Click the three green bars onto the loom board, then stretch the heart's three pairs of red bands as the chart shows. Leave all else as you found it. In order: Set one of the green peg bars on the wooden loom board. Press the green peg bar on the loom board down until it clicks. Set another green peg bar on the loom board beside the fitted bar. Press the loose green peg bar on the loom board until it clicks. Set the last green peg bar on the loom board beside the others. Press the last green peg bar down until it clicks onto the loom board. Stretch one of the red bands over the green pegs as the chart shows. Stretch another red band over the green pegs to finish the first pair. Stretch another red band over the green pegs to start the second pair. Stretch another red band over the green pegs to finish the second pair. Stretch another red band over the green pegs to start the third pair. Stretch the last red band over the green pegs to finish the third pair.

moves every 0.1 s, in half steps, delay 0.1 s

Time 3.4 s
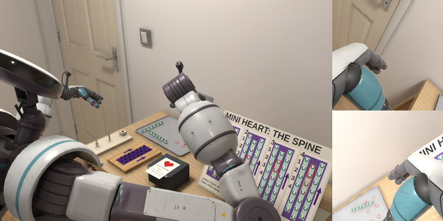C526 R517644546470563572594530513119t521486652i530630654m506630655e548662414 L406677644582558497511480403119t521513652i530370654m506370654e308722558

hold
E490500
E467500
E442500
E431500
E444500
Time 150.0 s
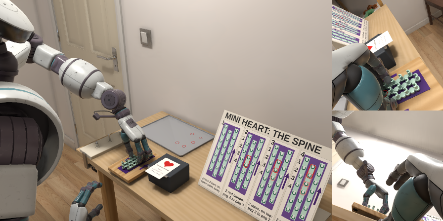C526 R427707500544500590500400500084t521506653i530610655m506611655e409696344 L461696546504600497425505566033t521470653i529418654m507414655e348592606

Rt500501500i500498500m500498500 L497498497t500490498i501505499
R497498501t500503500m500499500 L484498484t500489498i501506499
R496498505t500510500i500493500m500497500 L471498473t500487497
R496496505t499500500i500499500m500499500e504502506 L467496467498500499500t501487497e480496497
R496496505t500498500e513502505 L467496467m499506498e482494498
R496498505e509502505 L467498467
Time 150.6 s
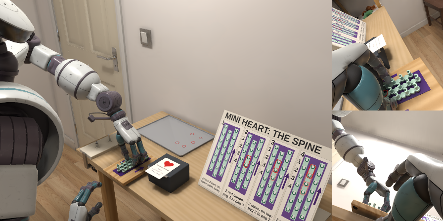C526 R427707501544500590500400500075t521512653i530605655m506608655e409696345 L456696541504600497425505566033t521470653i530418654m507414655e344592606

R496498505500502500500e501502504 L467500467i500507498
Re499500502 L468500470
L472502476
L486508487
L496512494
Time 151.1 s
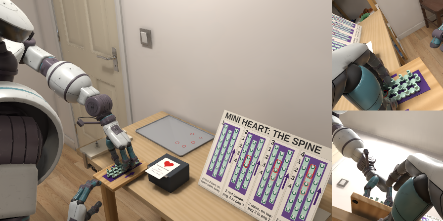C526 R426706502545500589500400500080t521508653i530608655m506608655e410696346 L447696533504600496425506566033t521470653i530418654m506415654e339592605

L500508500
hold
hold
hold
hold
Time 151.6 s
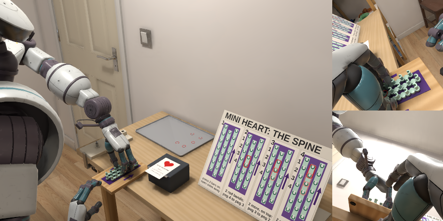C526 R426706502545500589500400500080t521508653i530608655m506608655e410696346 L447698533504600496425506566033t521470653i530418654m506415654e339593605

hold
hold
hold
hold
hold
hold
hold
hold
hold
hold
hold
hold
hold
Lt501486497
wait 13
Li500506498
Lt502486497
Li500506499
hold
Lt501486497
Lt500487497
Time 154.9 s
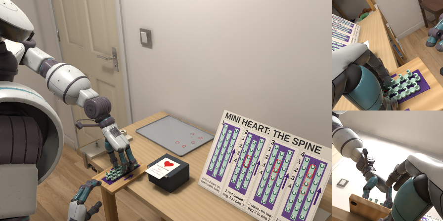C526 R426706502545500589500400500080t521508653i530608655m506608655e410696346 L447698533504600496425506566033t522470653i529418654m506415654e339593605

R502500507t500502500i500497500m500497500
R507500528504504499500t500504500i500495500m500495500
R512500544506506500500i500495500m500495500e501524551 Li501506498
R517500550504506499500t500504500i500496500m500495500e508522551 L500498500
R520498547t500504500m500497500
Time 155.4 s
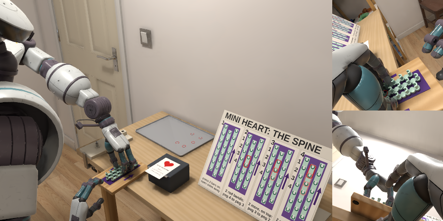C526 R428706507547497588500400497073t522511653i530603655m506604655e410699352 L446698533504600496425506566033t522470653i529418654m506415654e340593605

R523498544t500502500i500498500m500499500
R522500539t500509499i500493499m500497499
R518498534t500501500i500499500m500499500
R514498526i500502500m500501500
R512498521m500501500 Lt499487497
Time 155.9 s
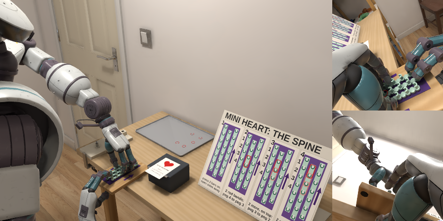C526 R433706518549496587499400496060t522518653i530597654m506600654e412703363 L447698533504600496425506566033t522470653i530418654m506415654e340593605

R509500516
hold
hold
hold
hold
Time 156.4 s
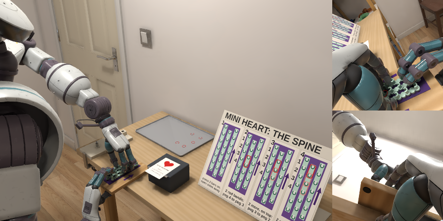C526 R435706522548497587500400496066t521515653i530601654m506601654e412704366 L447698533504600496425506566033t521470653i530418654m506415654e340593605

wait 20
Rt500501500i500499500
Rt500505500i500496500m500496500
Ri500495500m500495500
Rt500505500i500495500
Rt500504499i500495500m500495500
Rt500504499i500495500m500496500
Rt500504500i500501500m500496500
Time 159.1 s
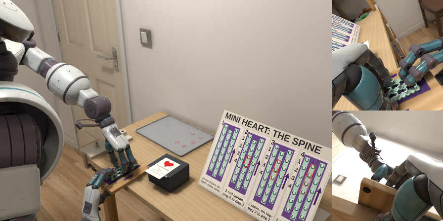C526 R435706522548497587500400497054t522521653i530595654m506595654e412704366 L447698533504600496425506566033t521470653i530418654m506414654e340593605

Ri500502500m500496500
R500500500t500503500m500496500
Rt500504500m500501500
hold
Rt500503500
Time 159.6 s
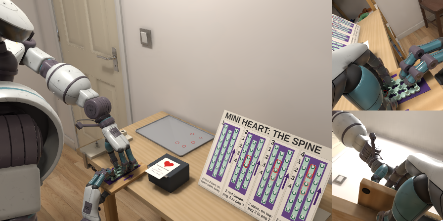C526 R435706522548497587500400497047t522526653i530596654m506591654e412704366 L447698533504600496425506566033t521470653i530418654m506414654e340593605

Rt499503500
Rt499503500
Rt500503500
Rt500503500
Rt500503500
hold
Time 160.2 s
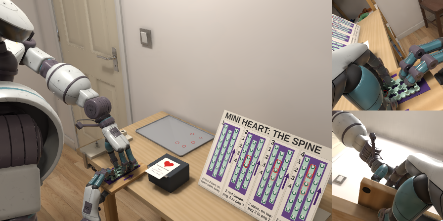C526 R435706522548497587500400497043t521531653i530596654m506593654e412704366 L447698533504600496425506566033t521470653i530418654m506414654e340593605

Rt500502500 Lt500486497
Rt500502500
Rt500502500
Rt500502500
Rt500502500
hold
Rt500502500
hold
Rt500498500i500499500
Rt500506498i500494499m500497499
Rt501517495i500487499m500493499
Rt503527491i500481497m500490498
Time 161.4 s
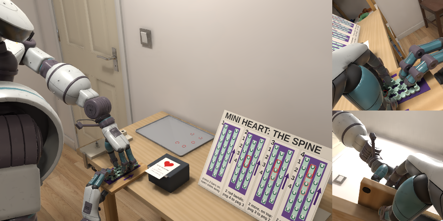C526 R435706522548497587500400497037t522536653i530595654m506593654e412704366 L447698533504600496425506566033t521470653i530418654m506414654e340593605

Rm500491498
Rt502526490i500482496m500490497 Li500505499
hold
Rt502526491
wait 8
Li501505499
hold
Rt501526491
hold
hold
hold
hold
Lt501486497
hold
hold
hold
hold
Lt500491498i500503499m500504499
Rt501525491 Lt500498500i500501500m500501500
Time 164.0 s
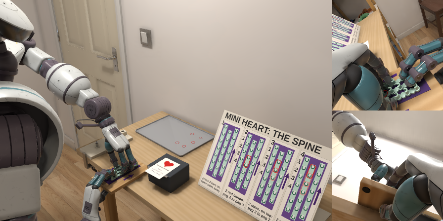C526 R435706522549497587500400496031t522539652i529592654m506591654e412704366 L446698533504600496425506566033t521470653i530418654m506414654e339593605

Lt500501500i500499500m500499500
hold
Lt500500499i500499500m500499500
Lt500500499i500499500m500499500
Lt500503500i500496500m500496500
Lt500507501i500489500m500491500
Lt500512501i500486500m500488500
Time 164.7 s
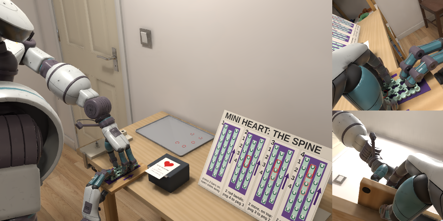C526 R435706522548497587500400496031t522539652i529591654m506591654e412704366 L447698533504600496425506566039t521473653i530415654m506412655e340593605

Lt500511500i500487500m500489500
Lt500506500m500494500
Li500497500
hold
hold
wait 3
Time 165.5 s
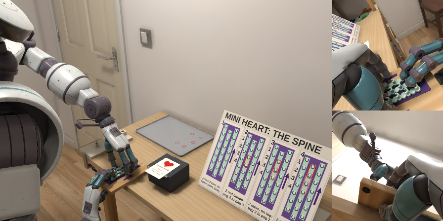C526 R435706522548497587500400496031t522539652i529591654m506591654e412704366 L447698533504600496425506566066t521485653i530399654m506399655e339593605

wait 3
L499490502
L498462506e472502495
L493436514500498500500e448498491
L481426531499492497500e424490482
L470432551496486492500e393488472
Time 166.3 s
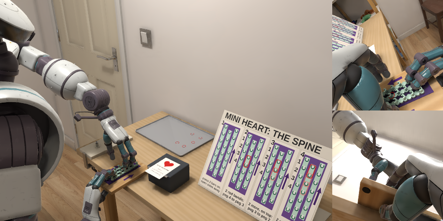C526 R436706522548497587500400496031t522539652i529591654m506591654e412704366 L446688535504600496424506565066t521485653i530399654m506399655e333593604

R498496499 L456452572493478489500
R498492499 L448468584492470487500
R500488500 L446474589493468485500
R500486500 L446476589493468485500
R500484500 L449480588492466487500
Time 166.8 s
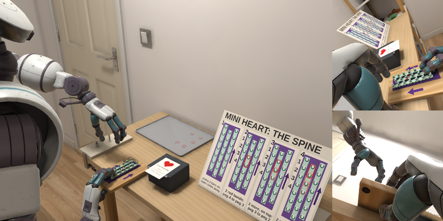C526 R435704522548497588500400497031t522539652i529591654m506591654e412704365 L434677556518598492412519544066t521485653i530399654m506399655e299593591

R500484500 L450484589494468485500e406512429
R500488500e503500499 L456488586497468484500e421518435
Rt501525491e504496501 L462492580498468482500e434518439
R500492500 L469496578500470481500
L470506574500470481500
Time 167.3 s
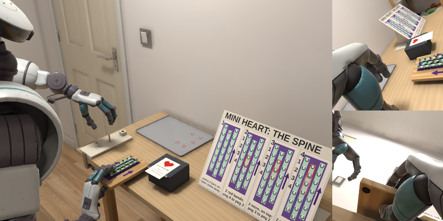C526 R435701522548497588500400497031t522539652i529591654m506591654e412704364 L422672579535594495408535515066t521485653i530399654m506399655e275596573

L472504575501468479500
L472506575501468479500
L473506573500470481500
L477504568500472483500
L481504555501478485500
